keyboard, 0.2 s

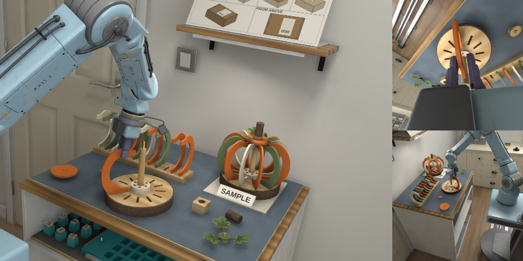R -147 440 966, -15 98 -9, -53 0 85, 16. Base. Camera 610, 4 34 94, 99 -12 0

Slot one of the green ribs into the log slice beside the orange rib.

> d1 r17 e1
